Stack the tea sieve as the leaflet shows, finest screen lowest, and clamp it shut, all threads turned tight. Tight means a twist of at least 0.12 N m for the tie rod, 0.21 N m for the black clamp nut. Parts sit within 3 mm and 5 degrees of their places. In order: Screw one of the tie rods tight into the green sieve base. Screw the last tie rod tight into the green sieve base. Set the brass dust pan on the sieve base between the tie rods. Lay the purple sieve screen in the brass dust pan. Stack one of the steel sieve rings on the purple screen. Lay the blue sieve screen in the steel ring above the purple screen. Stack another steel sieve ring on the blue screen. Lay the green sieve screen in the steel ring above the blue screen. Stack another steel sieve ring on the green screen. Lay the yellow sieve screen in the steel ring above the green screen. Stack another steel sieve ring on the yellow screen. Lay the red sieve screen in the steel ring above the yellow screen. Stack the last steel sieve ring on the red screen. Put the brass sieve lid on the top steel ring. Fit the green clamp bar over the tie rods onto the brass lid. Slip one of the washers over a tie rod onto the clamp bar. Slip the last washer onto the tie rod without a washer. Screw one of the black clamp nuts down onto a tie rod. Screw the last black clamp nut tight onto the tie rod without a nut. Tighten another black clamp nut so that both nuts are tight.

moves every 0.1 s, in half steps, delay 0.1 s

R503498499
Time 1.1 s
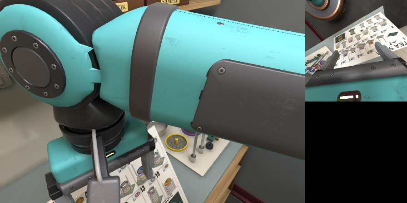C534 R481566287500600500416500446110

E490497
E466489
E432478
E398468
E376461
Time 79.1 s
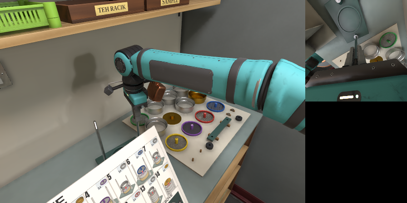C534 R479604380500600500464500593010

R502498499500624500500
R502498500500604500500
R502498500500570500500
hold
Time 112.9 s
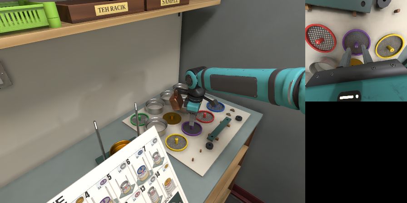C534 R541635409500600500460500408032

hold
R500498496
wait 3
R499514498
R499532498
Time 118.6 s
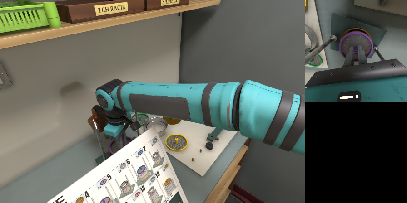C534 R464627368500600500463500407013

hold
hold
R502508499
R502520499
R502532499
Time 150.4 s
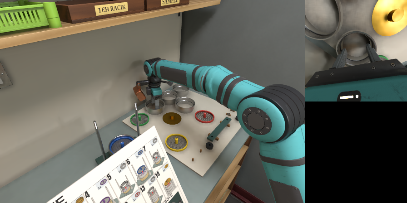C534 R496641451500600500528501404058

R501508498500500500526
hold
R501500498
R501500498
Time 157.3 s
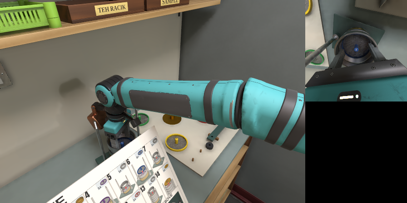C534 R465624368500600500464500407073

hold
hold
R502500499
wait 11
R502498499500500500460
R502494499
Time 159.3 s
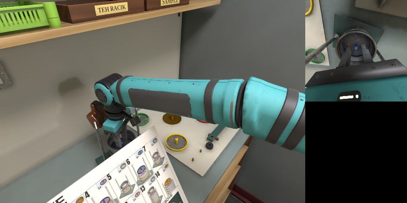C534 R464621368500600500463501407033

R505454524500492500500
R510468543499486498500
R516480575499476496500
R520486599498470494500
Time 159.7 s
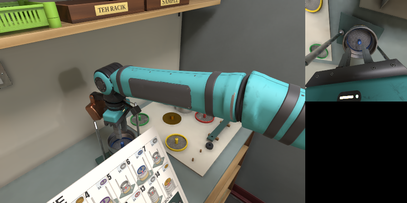C534 R465614372501600500468500405033

R522500619499464496500
R525520630500460500500
R527544635500458502500
R529562637501456504500
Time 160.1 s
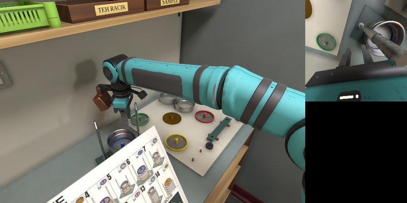C534 R468615393502600500489500401033

R530572636500458504500
R531574630500458504500
R527564616502464502500
R525554598502470502500
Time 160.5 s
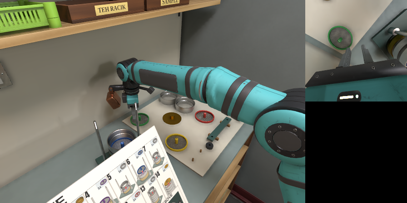C534 R473628416500600499515499401033

R518538572502478500500
R513524550502484500500
R508512527
R505504512
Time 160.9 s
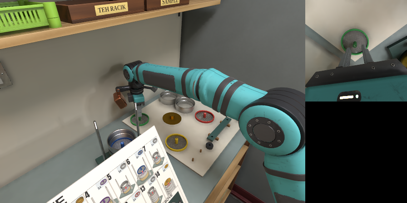C534 R476635428500600500528500404033

hold
hold
hold
R499514496
R499532496
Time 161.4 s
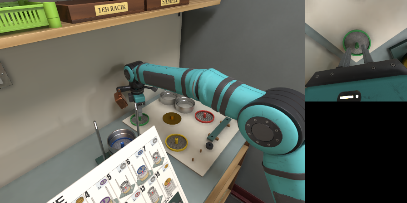C534 R476635429500600500528500404033

R499546496
R501544498
R501528498
hold
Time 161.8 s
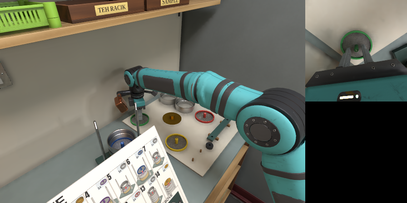C534 R476642429500600500528500404033

hold
R502498499500500500467
hold
hold
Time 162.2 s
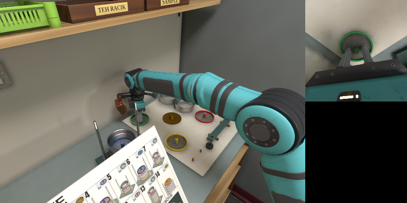C534 R476644429500600500528500404030

hold
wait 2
R502482499
R501466498
R500448494500502500500
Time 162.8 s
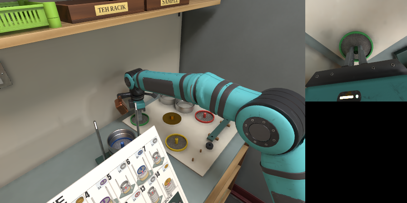C534 R476644429500600500528500404013

R495442482500504500500
R488440463500510500500
R479436442499516502500
R471426417499524502500
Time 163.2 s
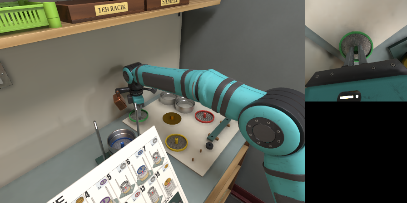C534 R475635426500600500526500404013

R463418398500528502500
R458414387498532502500
R460416384498532502500
R462426385498532502500
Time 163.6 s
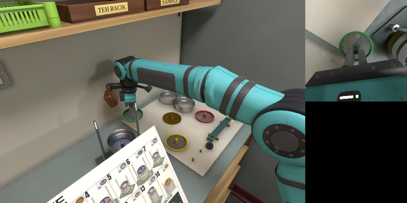C534 R469622411500600500511500401013

R467440382500534502500
R474458376500538502500
R481476373500542502500
R496490378498540500500
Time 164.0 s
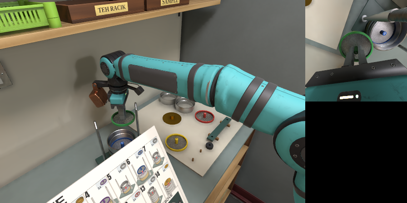C534 R462612391499600500490500400013

R511498393498536498500
R519502420498528498500
R520502445499520498500
R513500470499512498500
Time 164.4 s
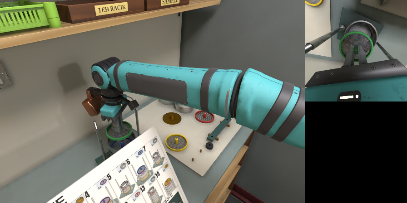C534 R463611372499600500469500405013

R508498487
hold
hold
R504508499
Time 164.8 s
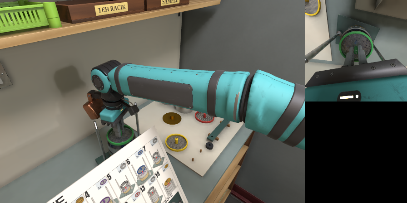C534 R464611368500600500464500407013

R504520499
R504530499
R504534499
R504532499
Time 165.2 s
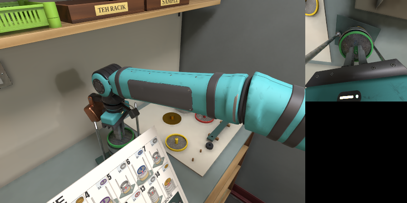C534 R464615368500600500464500407013

R504528499
R502518499
hold
hold
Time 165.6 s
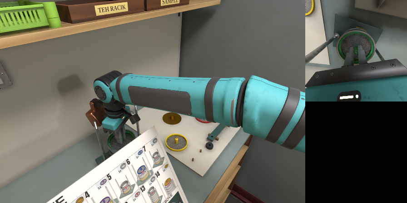C534 R464620368500600500464500407013

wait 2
R503498501501500502519
R503494501
R503482501
R504464500500500500511
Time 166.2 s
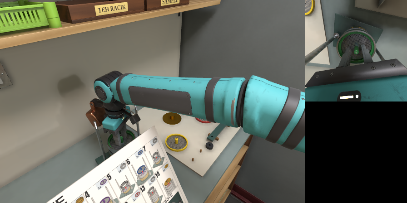C534 R464620368500600500464500407032

R504456505
R506458515499500498515
R509470539499500496500
R516482564498502494500
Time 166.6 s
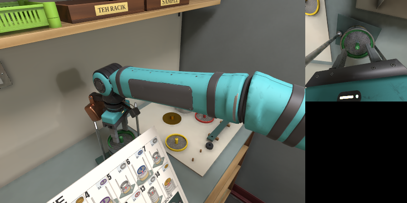C534 R464613369500600500464500407058

R530492594498506494500
R546500611498510494500
R565508623498512494500
R579514625498514496500
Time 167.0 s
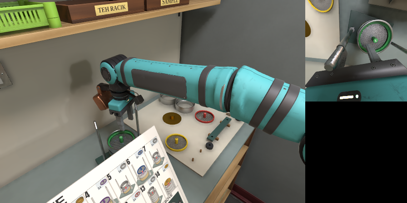C534 R469613385504600498460500408058

R594522622
R606526618500506500500
R617530612503502501500
R623534608504500503500
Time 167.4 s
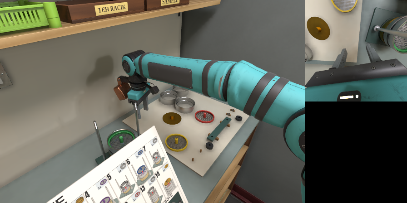C534 R485617406504600497455499411058

R626536604504496503500
R628536604504496503500
R628536604504494503500
R627536605504494503500
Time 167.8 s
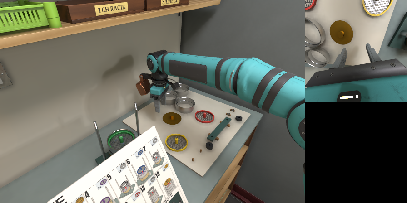C534 R506623424502600498456499410058

R625534604504494503500
R618532602504496503500
R605528591
R587524577501498502500
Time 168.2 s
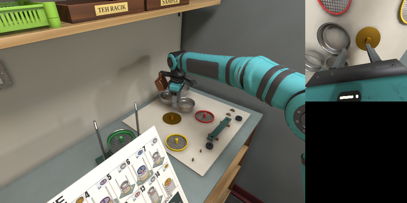C534 R527629442500600499459499409058

R565516558
R546510539
R525506522502498499500
hold
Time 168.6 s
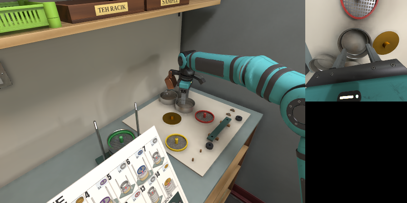C534 R539633453499600499460499408058

hold
R501496497
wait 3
R498496496
hold
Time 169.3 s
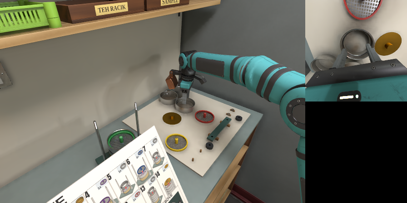C534 R539633453500600500460500408058

R498496494
hold
hold
hold
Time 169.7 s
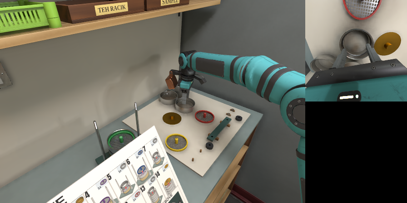C534 R539633453500600500460500408058

R499508498
R498520496
R498536496
R498542496
R499540498
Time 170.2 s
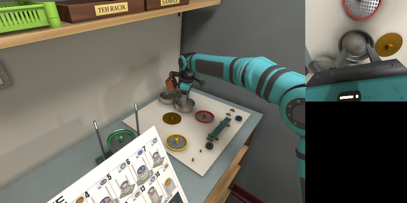C534 R539636453500600500460500408058

R500532496
R501518497
R501506497500500500526
R499502498
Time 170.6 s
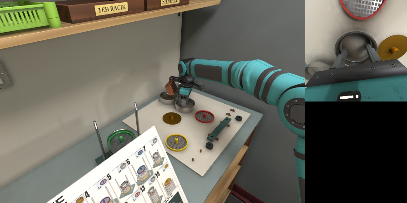C534 R539642453500600500460500408058

R499502498
hold
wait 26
R499486498
R498472496
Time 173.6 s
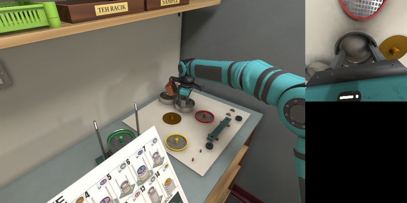C534 R539642453500600500460500408073

R498456490
R496448480503498501500
R490452461503494501500
R484458437502488499500
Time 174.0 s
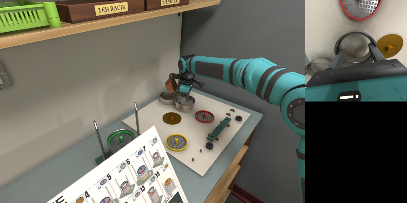C534 R538636451499600500461500408073

R476460406500482500500
R469454383500478500500
R464448364500476500500
R459446356500474500500
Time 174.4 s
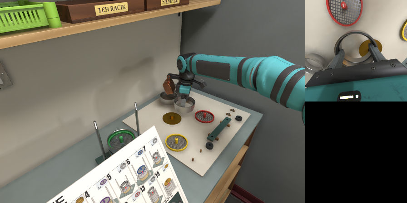C534 R534629435499600501471501404073

R458446352500472500500
R455446350498470500500
R452446350498470500500
R449448352498470500500
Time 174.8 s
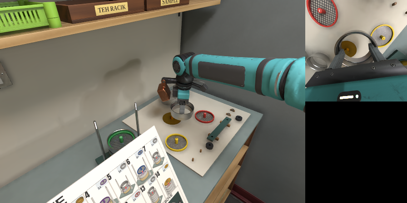C534 R527621410500600501487501401073

R447448357498470500500
R444448363498470500500
R444454381500474500500
R445458398500480500500
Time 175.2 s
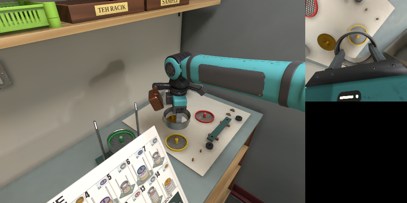C534 R517612386500600501505501400073

R448462418500486500500
R446464432498490500500
R442466443498496502500
R438466453498504502500
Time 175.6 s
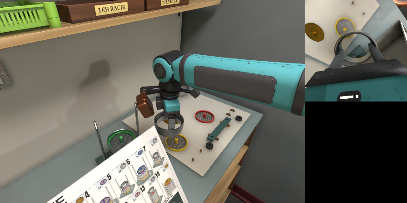C534 R508606372500600501514501401073

R430468466500516502500
R427470476500526502500
R426472480500534502500
R431476479498536502500
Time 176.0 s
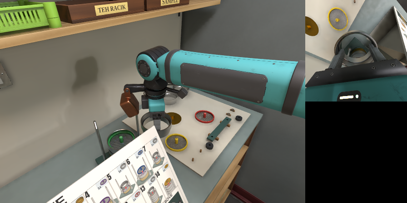C534 R496601367500600501504501400073

R430482473498532502500
R429492471500528502500
R431506474500532502500
R437514480500538500500
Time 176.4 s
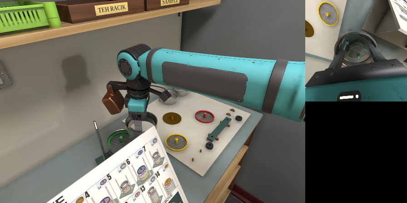C534 R483599362499600501485500401073

R442518494500538500500
R442518506500532500500
R439522521500518500500
R439528531
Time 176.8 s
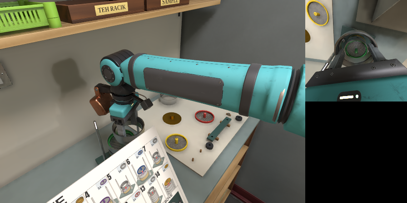C534 R473602362500600501464501407073

R449528535
R466524529
R486514519
hold
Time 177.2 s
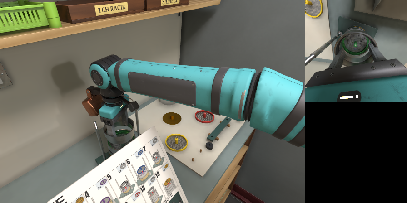C534 R464607367500600500463500407073

hold
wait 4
R505496502
hold
hold
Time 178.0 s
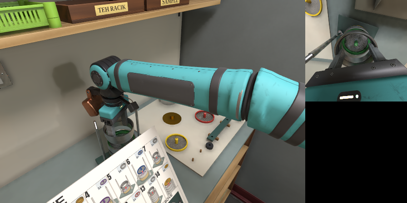C534 R464608368500600501463500407073

hold
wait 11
R503508497
R503518497
R503528497
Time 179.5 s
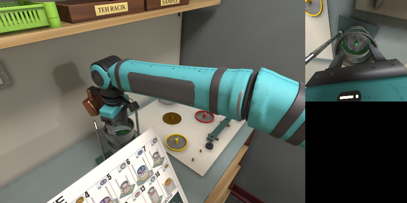C534 R464608368500600501463500407073

R504530499
R502530499
R502526499
R502516499
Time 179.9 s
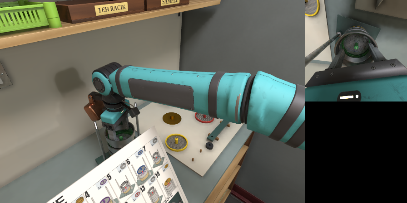C534 R464614368500600501463500407073

hold
hold
hold
hold
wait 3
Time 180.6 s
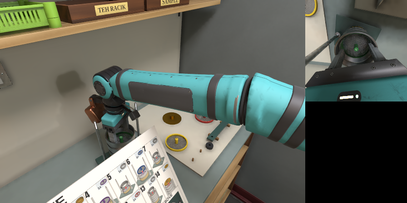C534 R464616368500600500463500407073

hold
R502498499500498500490
R502494499500498500490
R504480499500500500470
R504464499500500500500
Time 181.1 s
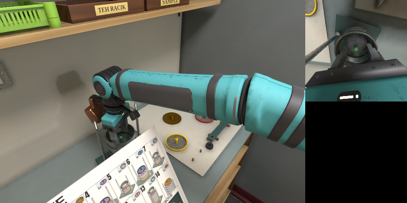C534 R464616368500600500464500407062

R507448497500498500500
R513438495500494500500
R532438488499488498500
R555442481499482496500
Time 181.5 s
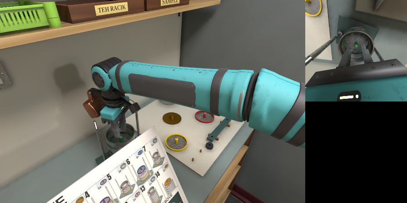C534 R465608367500600500465500406032

R589456483499470496500
R615470490499460496500
R629490502499450498500
R629508510500448500500
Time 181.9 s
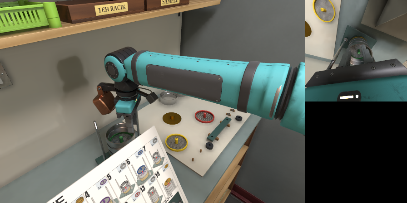C534 R480601365502600500483500401032

R619524515500454502500
R609530515500466504500
R598538518
R588544525500498502500
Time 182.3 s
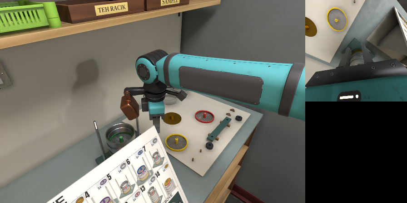C534 R500605367500600500509500400032

R577554536500514502500
R568560547500526502500
R556576558500542500500
R546590566500552498500
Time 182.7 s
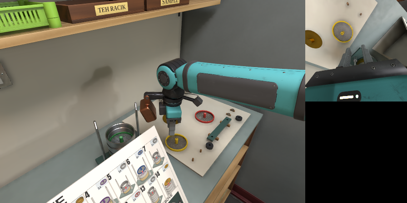C534 R513615374499600499501499400032

R536594565502556498500
R529586557502550498500
R519566543502540500500
R512546528502528499500
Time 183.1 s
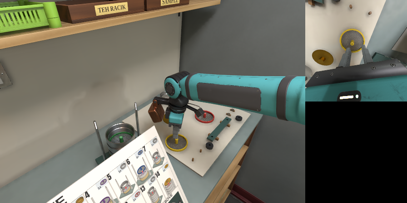C534 R519630385500600499470499405032

R505524515502516499500
hold
hold
R502498499
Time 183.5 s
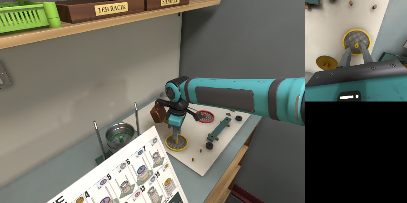C534 R520635388500600500461500408032

hold
R501502497
R502516495
R502532495
R502542495
R501542497
